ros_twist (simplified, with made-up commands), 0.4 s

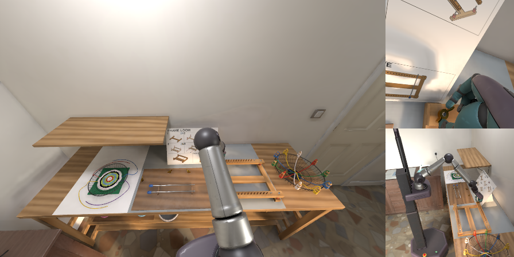R 640 -169 80, -15 11 -98, 78 -59 -18, 10, tips 15 29 124, 15 64 125, 7 44 75, -10 40 66, -21 39 59. Base. Camera 29 137 888, 78 -15 -60, -19 -98 0

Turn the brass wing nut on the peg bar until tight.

twist: {linear: {x: -0.004, y: -0.001, z: -0.002}, angular: {x: -0.01, y: -0.03, z: -1.62}}
gripper: {position: 0.000}
thumb: {thumb_x: -0.001, thumb_y: 0.008, thumb_z: -0.002}
index: {index_x: 0.002, index_y: -0.008, index_z: -0.002}
middle: {middle_x: 0.000, middle_y: 0.000, middle_z: -0.011}
ring: {ring_x: 0.000, ring_y: 0.000, ring_z: -0.011}
little: {little_x: 0.001, little_y: 0.000, little_z: -0.006}
cmd_vel: {linear: {x: 0.000, y: 0.000}, angular: {z: 0.000}}
